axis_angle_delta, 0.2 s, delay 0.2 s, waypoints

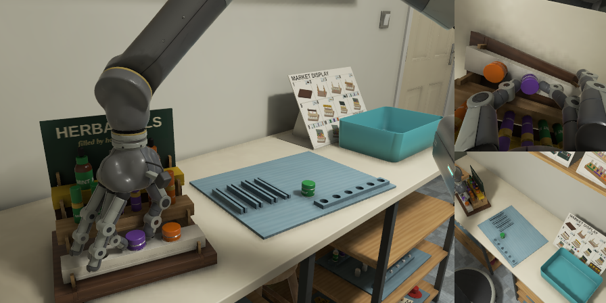R 667 115 88, 2 3 -100, 42 91 4, 35, tips 0 -31 176, 30 98 175, 0 27 178, -30 100 174. Base. Camera 297 629 475, 32 -89 -34, -94 -34 0

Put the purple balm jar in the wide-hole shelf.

position: -0.1 0.1 1.5; gripper: 4.0; thumb: 0.0 -0.4 0.0; index: 0.0 -0.1 0.0; middle: 0.0 0.3 0.0; ring: 0.0 0.0 0.0
base: 0.0 0.0 0.0
